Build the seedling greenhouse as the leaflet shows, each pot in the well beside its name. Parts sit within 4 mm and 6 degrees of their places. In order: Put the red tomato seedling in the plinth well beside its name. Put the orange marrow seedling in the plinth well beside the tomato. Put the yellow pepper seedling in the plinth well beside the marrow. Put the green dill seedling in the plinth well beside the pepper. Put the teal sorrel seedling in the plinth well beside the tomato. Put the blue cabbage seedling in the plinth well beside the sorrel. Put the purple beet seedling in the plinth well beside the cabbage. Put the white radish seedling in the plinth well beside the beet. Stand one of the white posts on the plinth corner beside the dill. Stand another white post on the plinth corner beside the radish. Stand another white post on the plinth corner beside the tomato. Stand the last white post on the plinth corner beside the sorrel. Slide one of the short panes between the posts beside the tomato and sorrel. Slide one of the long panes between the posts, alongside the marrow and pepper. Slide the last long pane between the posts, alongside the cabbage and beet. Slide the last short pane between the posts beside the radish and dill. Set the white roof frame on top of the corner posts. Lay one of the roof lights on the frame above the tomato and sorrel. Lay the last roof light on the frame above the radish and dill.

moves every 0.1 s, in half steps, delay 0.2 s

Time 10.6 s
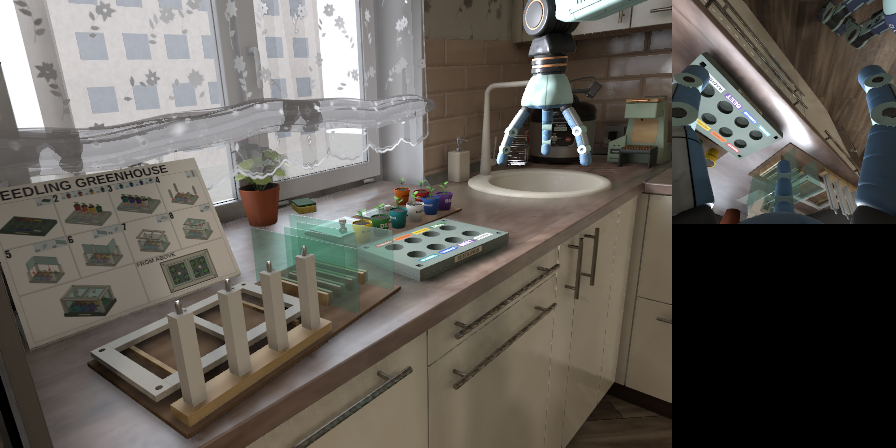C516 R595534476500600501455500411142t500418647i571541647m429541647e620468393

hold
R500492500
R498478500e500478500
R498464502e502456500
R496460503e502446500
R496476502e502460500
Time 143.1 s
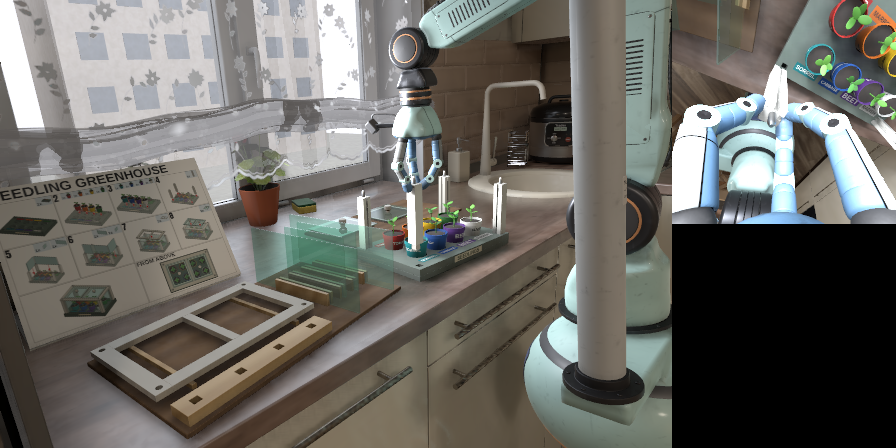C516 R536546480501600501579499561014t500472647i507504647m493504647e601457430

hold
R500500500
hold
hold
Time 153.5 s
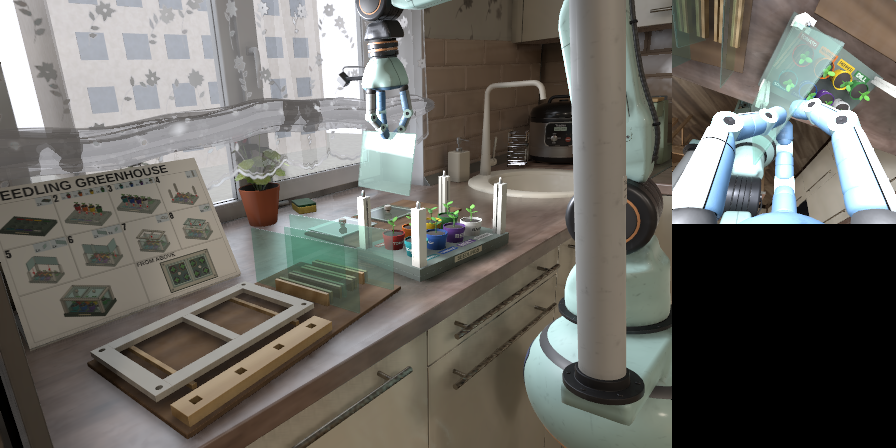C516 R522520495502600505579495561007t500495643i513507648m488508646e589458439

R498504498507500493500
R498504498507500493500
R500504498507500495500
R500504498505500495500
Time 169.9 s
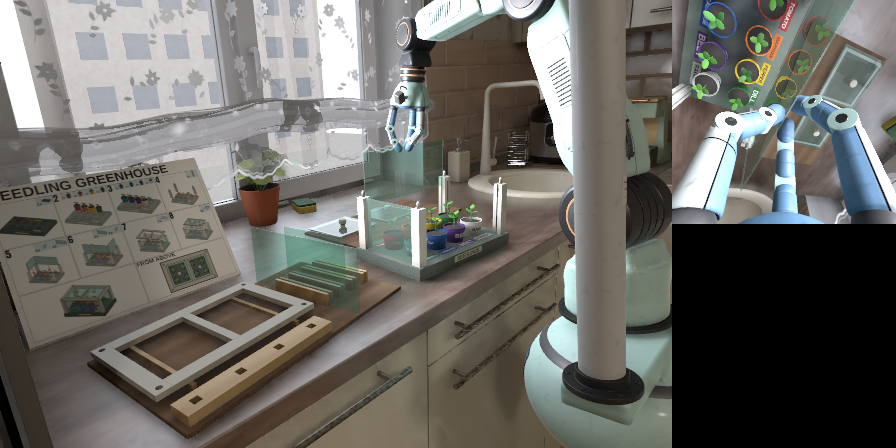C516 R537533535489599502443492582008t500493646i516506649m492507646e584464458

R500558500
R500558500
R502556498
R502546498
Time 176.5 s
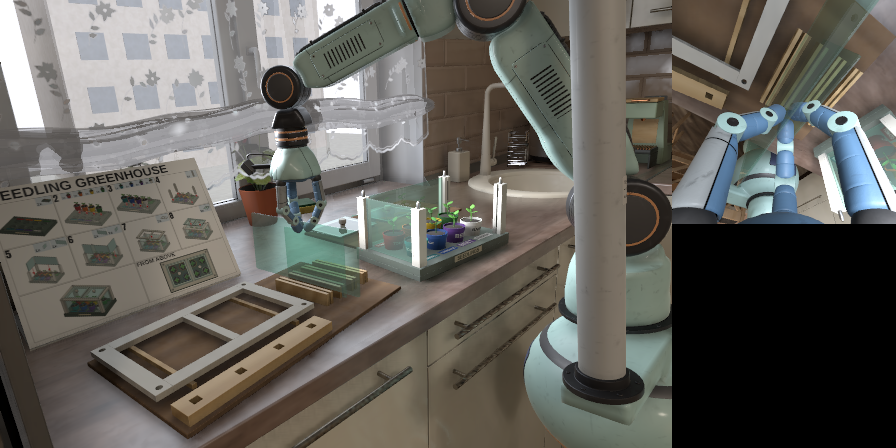C516 R476555461500600500563500578006t500493646i511508647m490508647e557470443

R531392514500488500500t500511493i498492498m500492499
R531394514500486500500t500513493i498491497m501491498
R530394516500486500500
R536396518502484500500
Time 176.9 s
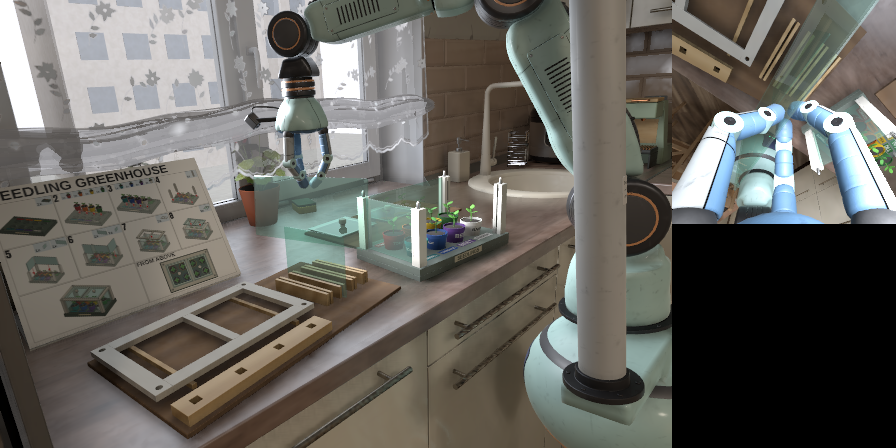C516 R481533464499600500557500582006t500492645i510507648m489506648e564466442

R553418525502476500500
R573438533502468500500
R584454538502464500500
R588464541502462500500
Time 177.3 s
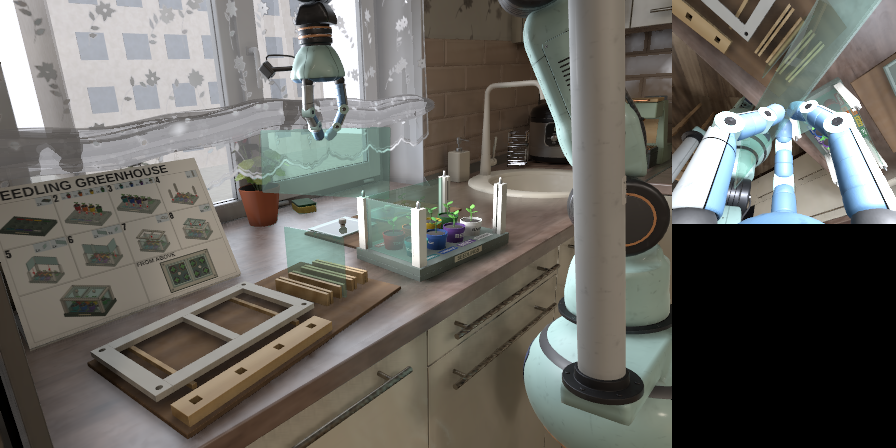C516 R491513468498600501543500590005t500492646i510506648m489506648e572463441

R586474541502460500500
R586482539502462500500
R586490539502462498500
R588496541502462498500
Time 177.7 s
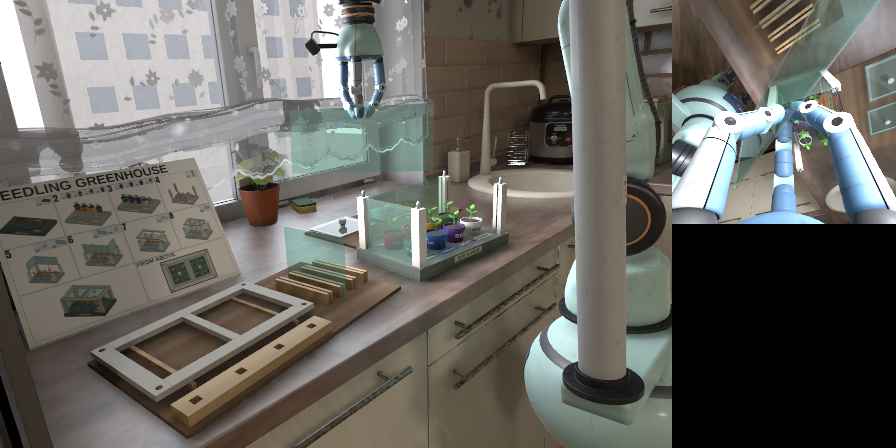C516 R510506477497600502515499599005t500492646i510506648m489506648e587459438

R588500541504462500500
R588500541504462500500
R588498539504462498500
R588500541504462498500
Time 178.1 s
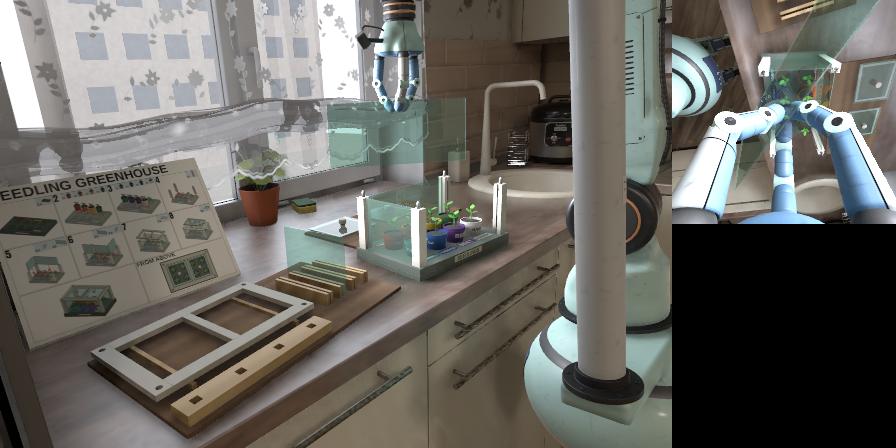C516 R529506486495600503486496599005t500492646i510506648m489506648e598457432

R586506541504462498500
R586514541504462498500
R582536538504464498500
R576558535504468498500
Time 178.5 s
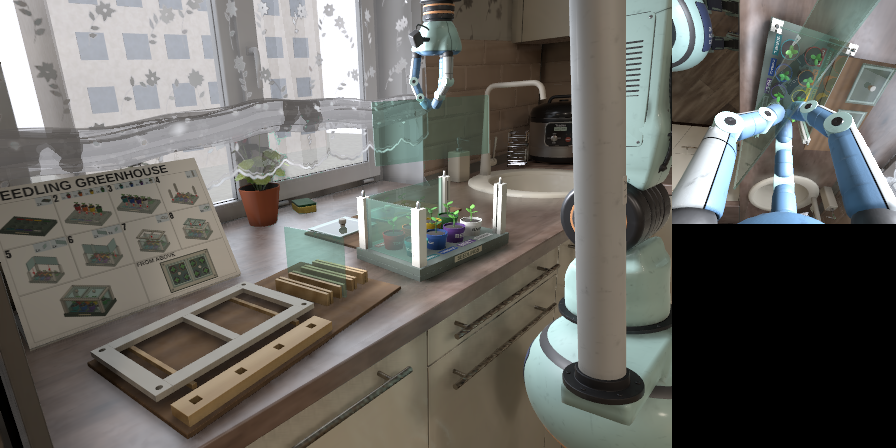C516 R549506495494600504458494591005t500492646i510506648m489506648e603457425

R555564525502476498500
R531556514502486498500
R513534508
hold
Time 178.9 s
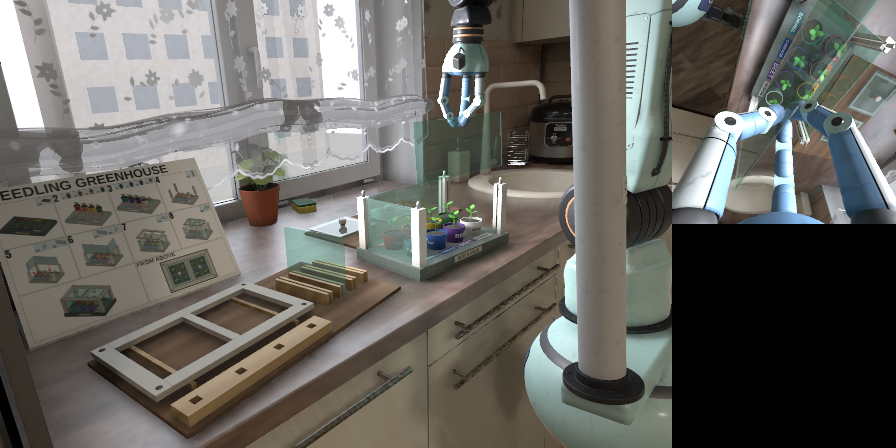C516 R563518501493600504440492579005t500492646i510506648m489506648e602457420

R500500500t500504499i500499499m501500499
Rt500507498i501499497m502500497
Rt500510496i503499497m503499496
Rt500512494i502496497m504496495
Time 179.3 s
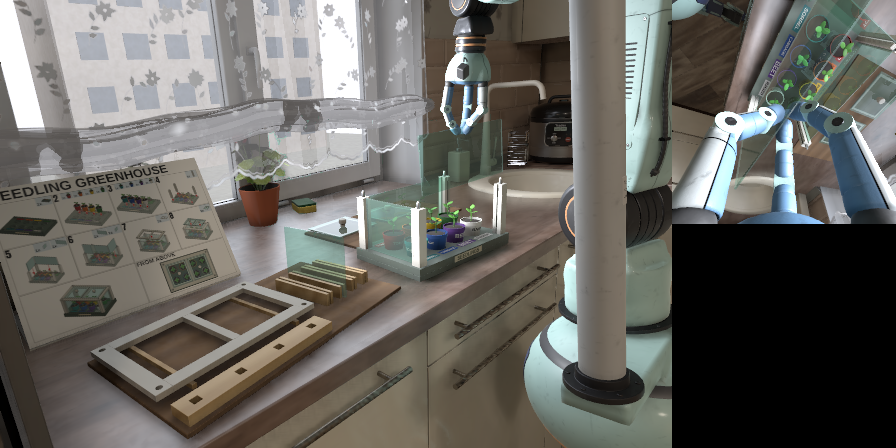C516 R563521502493600505439492579007t500492646i510508648m489507648e602457420

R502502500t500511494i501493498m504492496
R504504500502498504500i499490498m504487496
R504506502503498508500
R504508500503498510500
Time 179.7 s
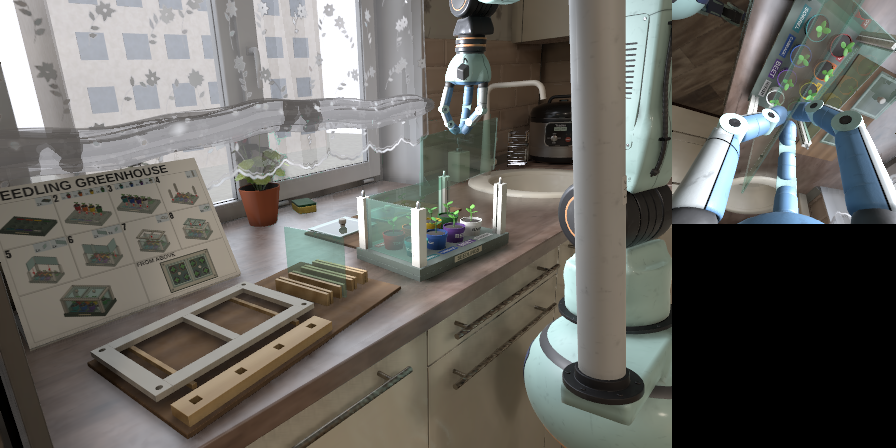C516 R564521502493600505439492579007t500495645i512509646m490510646e602457420

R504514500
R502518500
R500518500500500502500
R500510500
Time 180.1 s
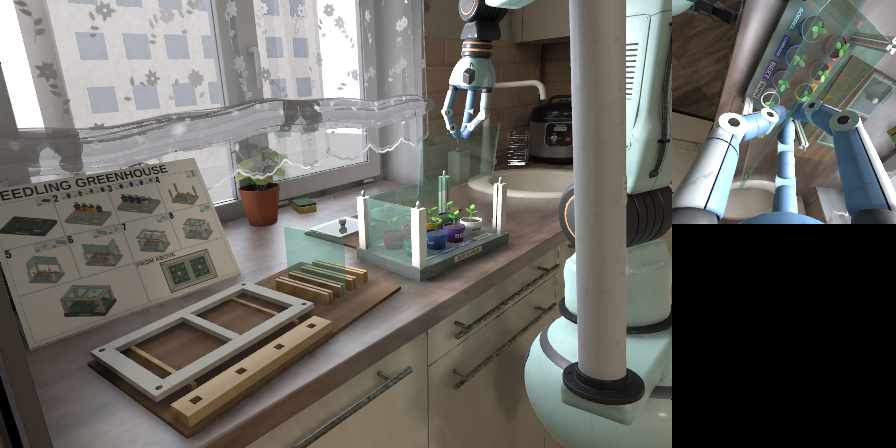C516 R564524502488599506438487578006t500494646i512508646m490508646e602457417

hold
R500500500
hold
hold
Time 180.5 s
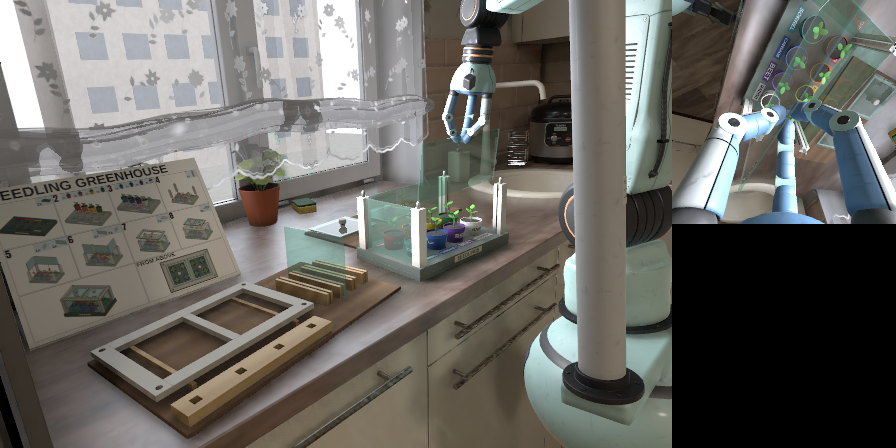C516 R564526502487599506438487578006t500494646i512508646m490508646e602457417

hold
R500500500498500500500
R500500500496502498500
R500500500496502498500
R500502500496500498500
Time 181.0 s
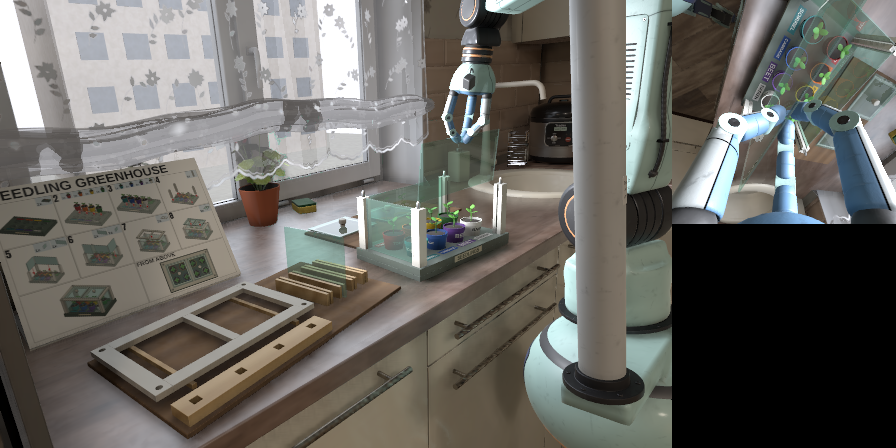C516 R564526502487599505439488578006t500494646i512508646m490508646e602457418

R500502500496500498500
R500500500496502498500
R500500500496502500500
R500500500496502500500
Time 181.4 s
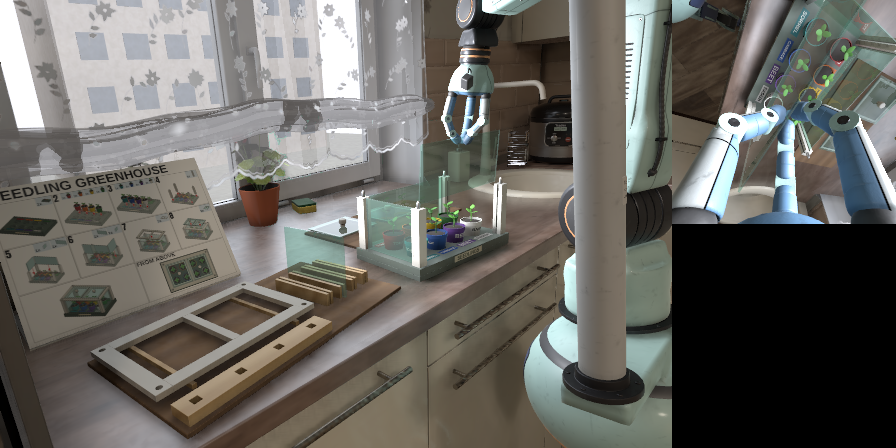C516 R564526502489599503439491579006t500494646i512508646m490508646e601457420

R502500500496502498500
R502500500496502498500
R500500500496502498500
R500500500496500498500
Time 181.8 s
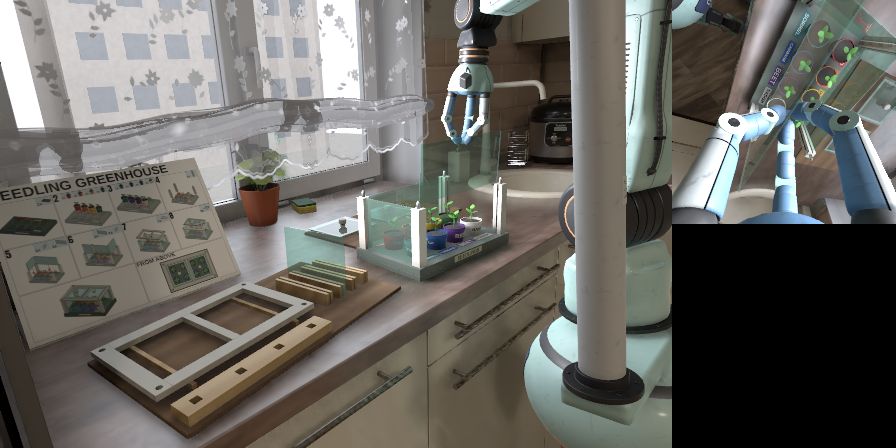C516 R565526502490600500440494580006t500494646i512508646m490508646e600457421

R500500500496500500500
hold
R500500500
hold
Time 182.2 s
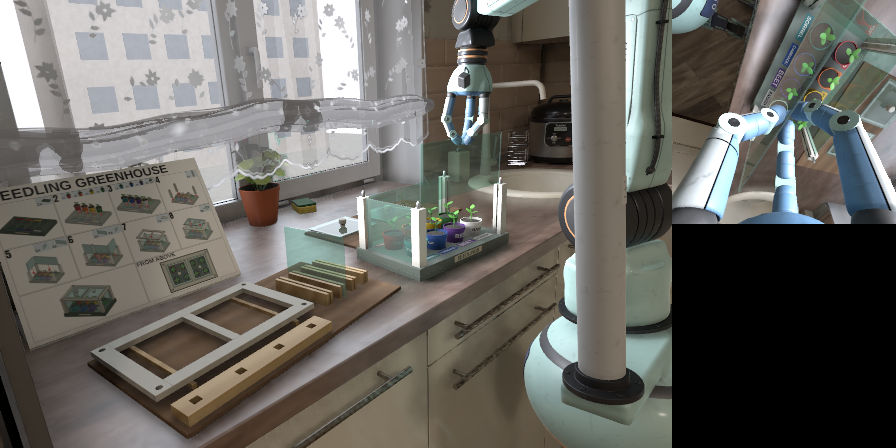C516 R565527502491600497441497580006t500494646i512508646m490508646e600457423

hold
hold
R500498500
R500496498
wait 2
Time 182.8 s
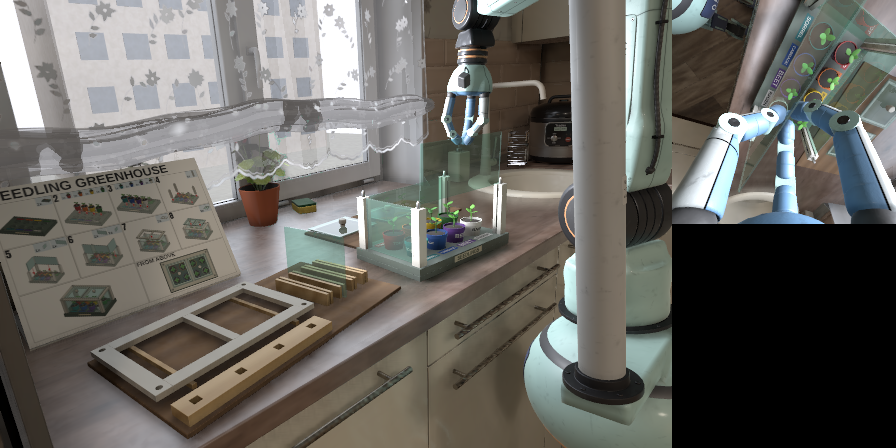C516 R565527502491600497441497580006t500494646i512508646m490508646e600457423

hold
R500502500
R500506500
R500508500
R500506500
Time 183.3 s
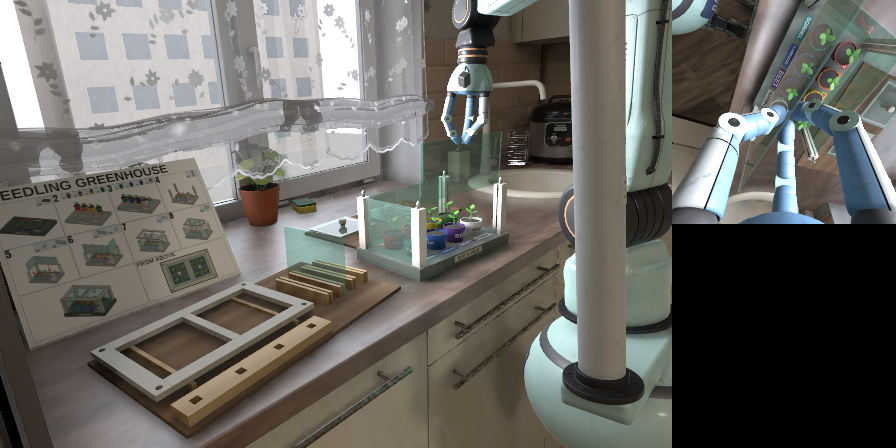C516 R565527502491600497441497580006t500494646i512508646m490508646e600457423

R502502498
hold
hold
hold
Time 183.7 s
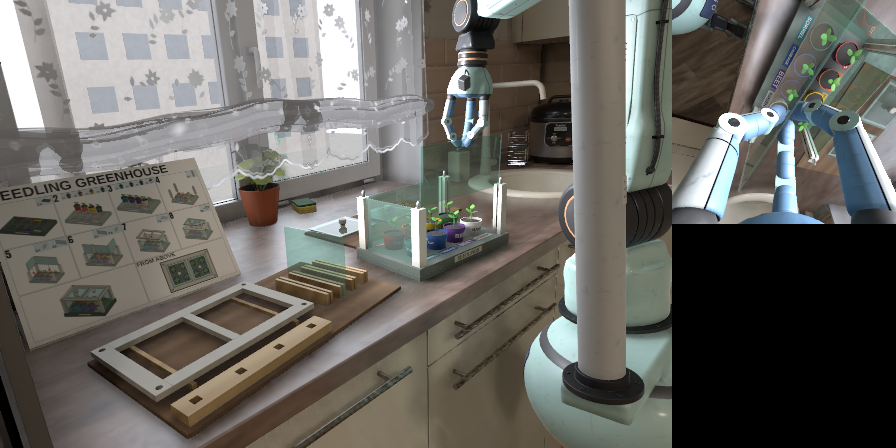C516 R565528502491600497441497580006t500494646i512508646m490508646e600457423

R500504500
R500508500
hold
hold
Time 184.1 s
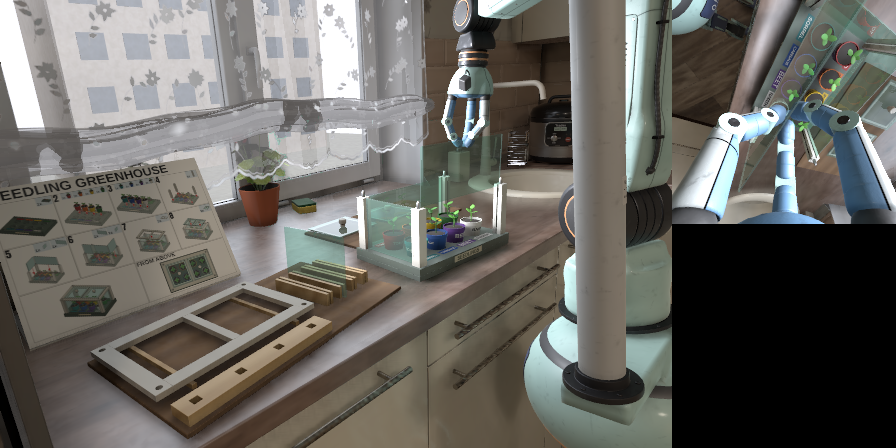C516 R565528502491600497441497580006t500494646i512508646m490508646e600457423

hold
R498510500500500498500
R498520500
R496524502500500498500
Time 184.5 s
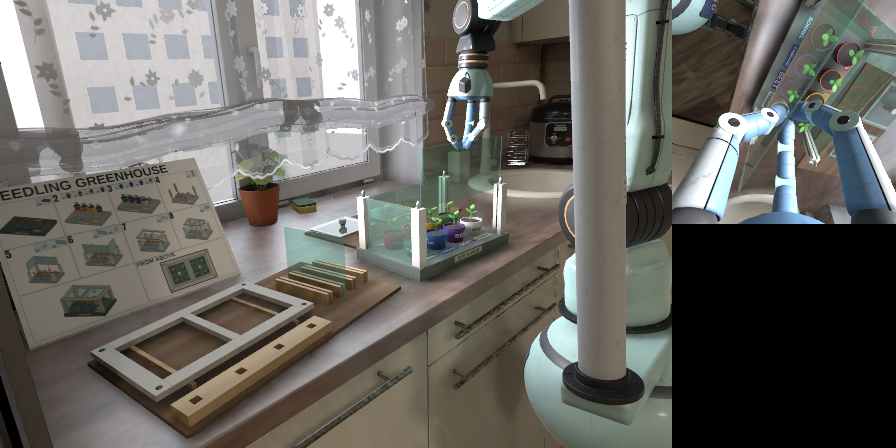C516 R565529501491600497441497580006t500494646i512508646m490508646e600457423

R496526500500500498500
R498538500
R500548500
R500556500
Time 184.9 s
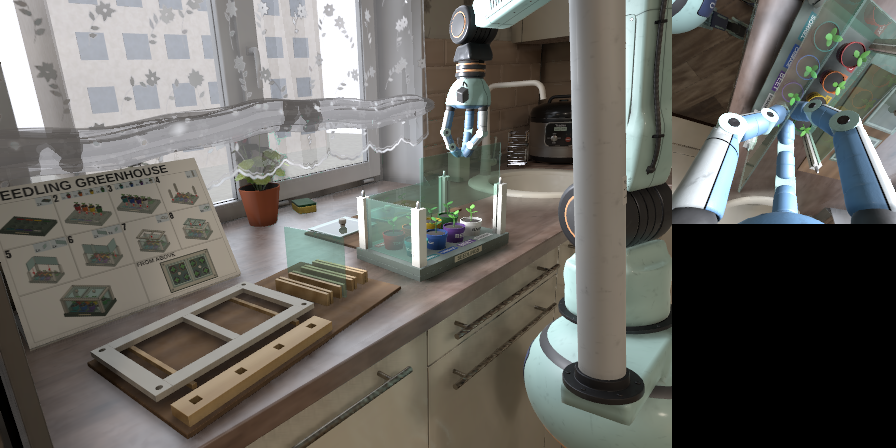C516 R564534502493600497441498580006t500494646i512508646m490508646e600457424

R500556500
R502556500
R502556498
R500546498
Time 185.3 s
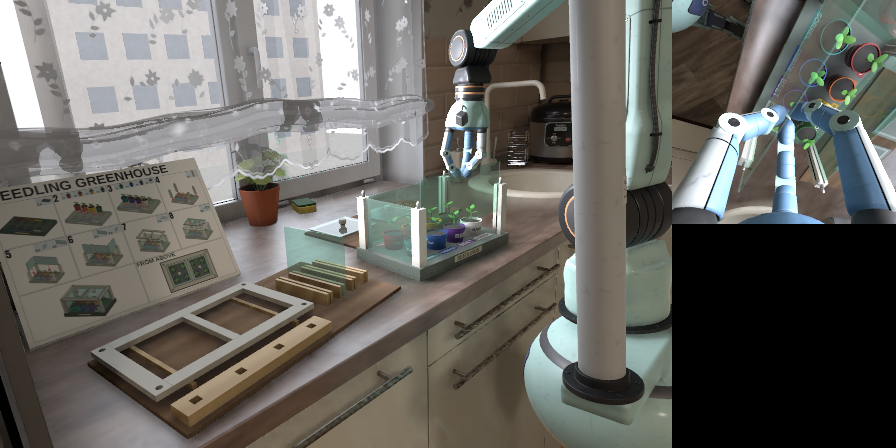C516 R564546502493600497441498580006t500494646i512508646m490508646e599457427

R500536500
R500528500
R500520500
R500510498
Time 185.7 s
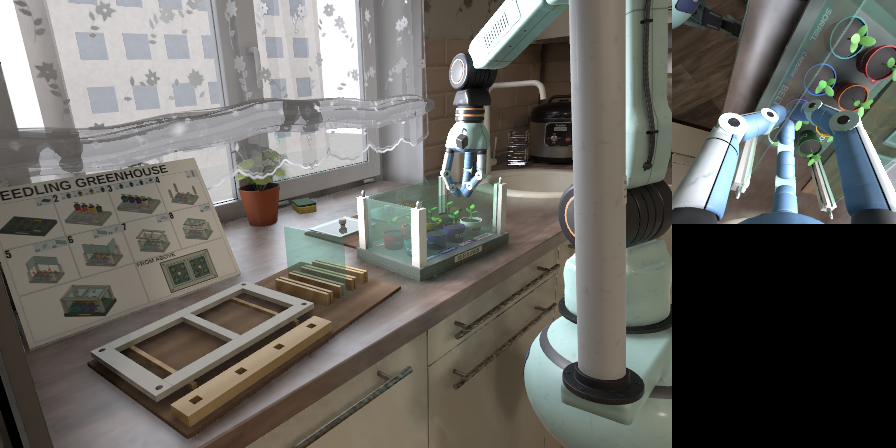C516 R564556502493600497441498580006t500494646i512508646m490508646e597457431

R500502500
Rt500502498i497496501m500496501
Rt500503496i496494501m500493501
Rt500503497i496495500m501496501
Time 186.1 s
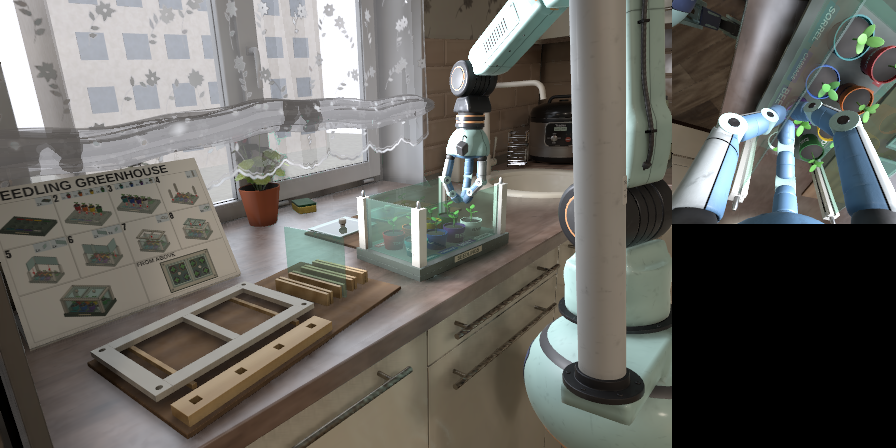C516 R564559502493600497441498580006t500494646i512508646m490508646e597457432

R500504500t500503499i500499499m500499499
R500500500t500501500i503502498m499502498
R500484500t500499500i505503498m497503498
R498466500t500496500i506503499m495503499
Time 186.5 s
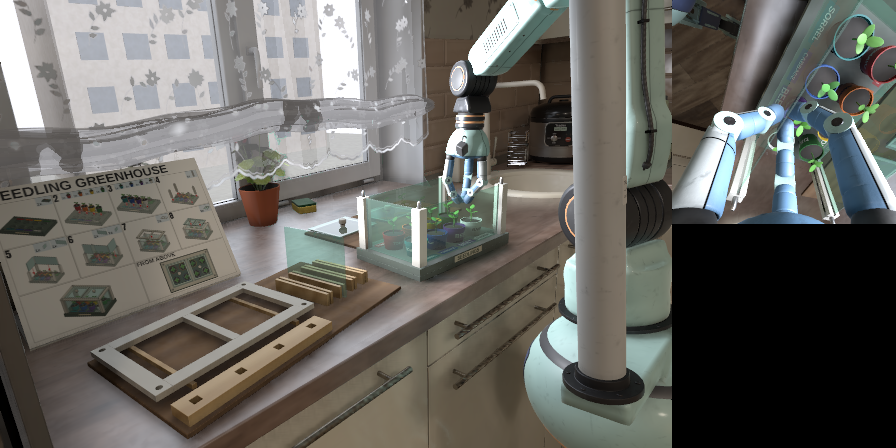C516 R564559502493600498441498580006t500492646i510507648m490508647e597457432

R490448497500504498500t500488500i509504500m491504500
R477444491500510498500i505502501m494501501
R454460482498520498500t500493501i501499501m498499501
R433478474498530498500
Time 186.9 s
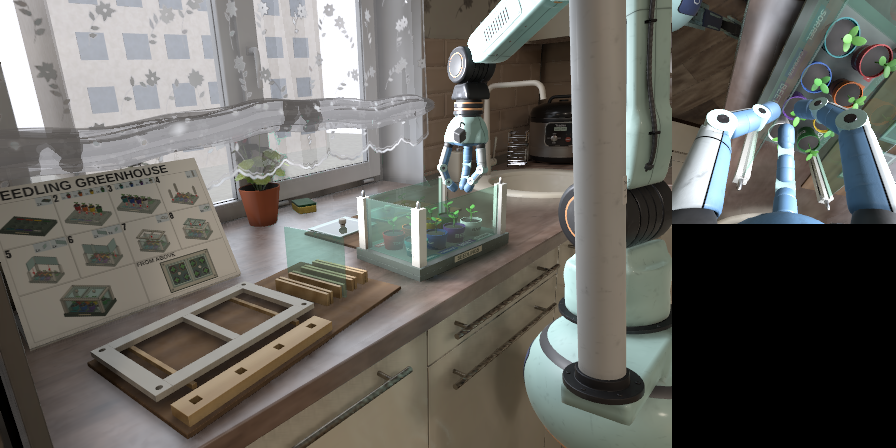C516 R563551501494600498442498582022t500484646i517511646m484512646e598457429

R421488470498534498500m501499500
R421490468498536498500
R423494469498536500500
R421496468498536500500
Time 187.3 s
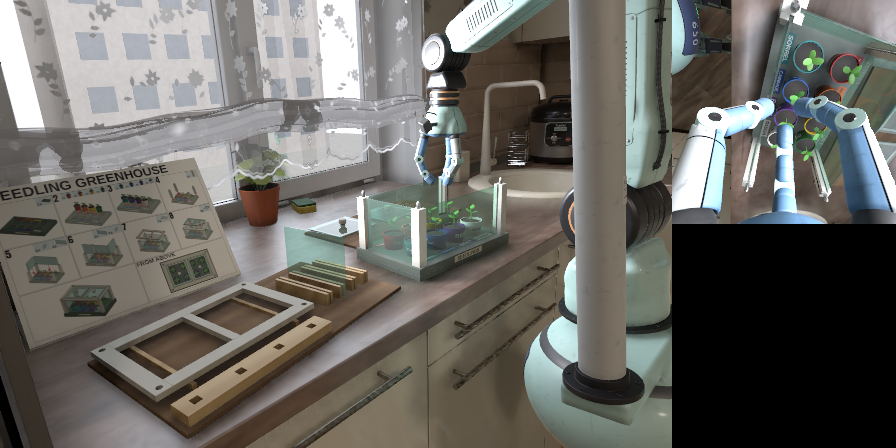C516 R548546495496600499462500592024t500480647i517510647m483511647e599457429

R421500470498534500500
R421504470498534500500
R423508471498536500500
R421510470500536500500
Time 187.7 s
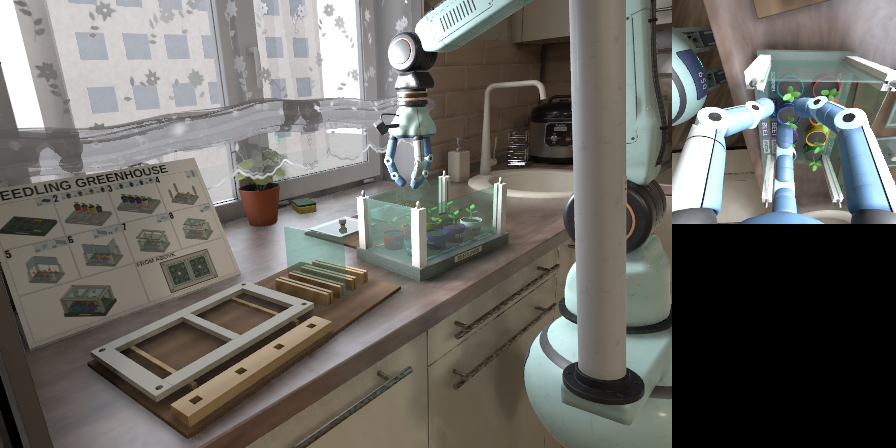C516 R531545488497600499488501599024t500480647i517510647m483510647e596457434

R421514470500536500500
R423516469498534500500
R421518468498534498500
R421518470500536498500
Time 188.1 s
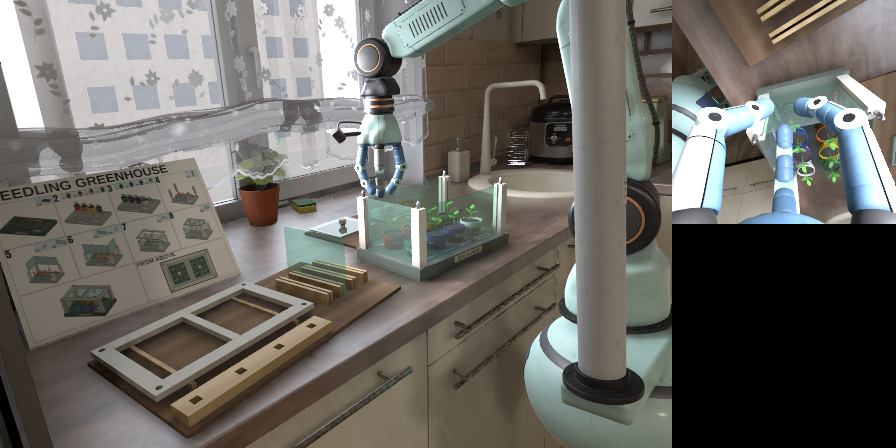C516 R514547482498600499515501599024t500480647i517510647m483510647e587459439

R423518471500536500500
R423518469500536500500
R423520469500536500500
R425522471500534500500
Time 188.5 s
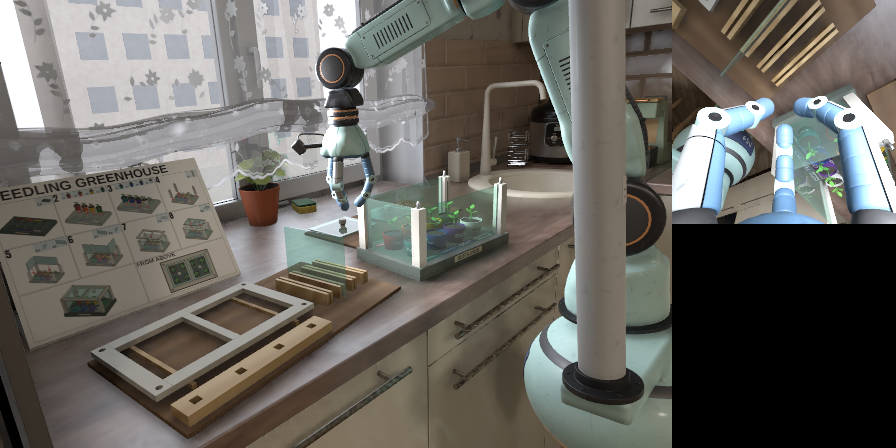C516 R497551475500600500541501591024t500480647i517510647m483510647e575462443

R438520476500528500500
R456516483502520500500
R477508491502510502500
hold
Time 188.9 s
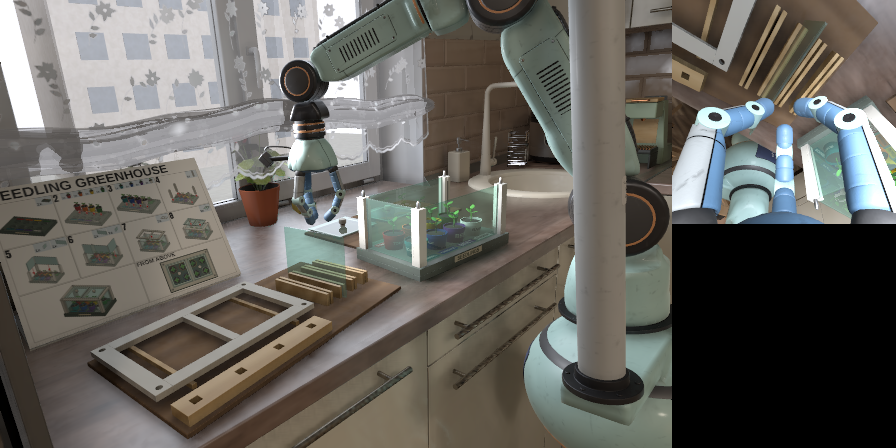C516 R483555469501600500561500579024t500480647i517510647m483510647e562467444

R500500500
hold
hold
hold
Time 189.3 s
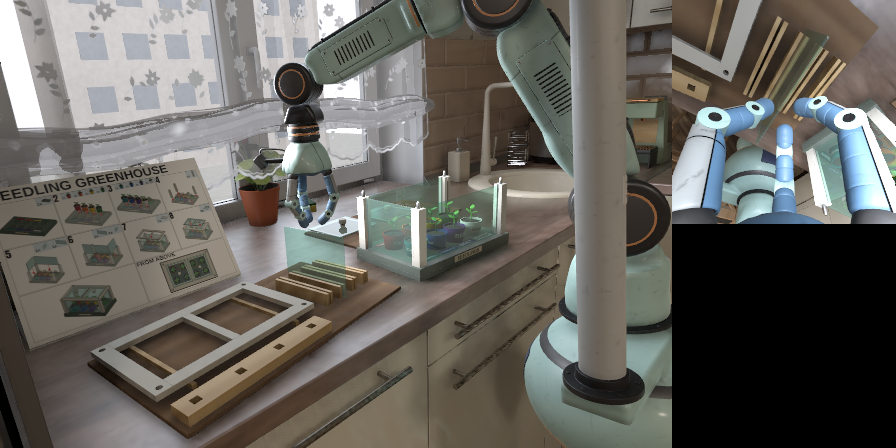C516 R481556468500600500563500578024t500480647i517510647m483510647e560469444

R502520502
R503540504
R502542502
R500534500
R500518500
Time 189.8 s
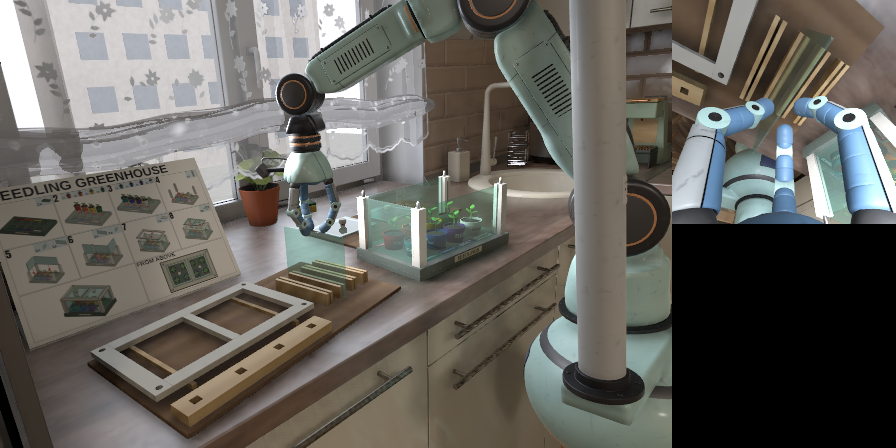C516 R481561469500600500563500578024t500480647i517510647m483510647e559469445

R500504500500502500500
hold
R500500500
Rt500510500i493496500m507495500
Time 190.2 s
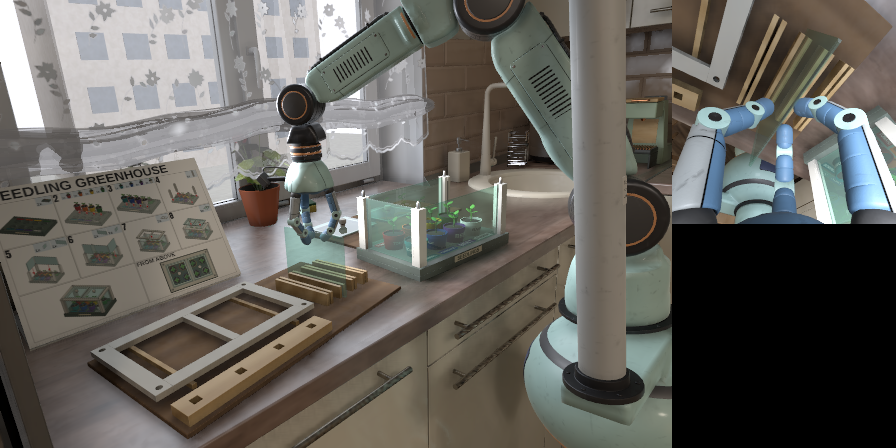C516 R481564469500600500563500577024t500480647i517510647m483510647e558470445

Rt500515498
Rm506496500
Rt500507498
Rt500509497i497498499m503497499
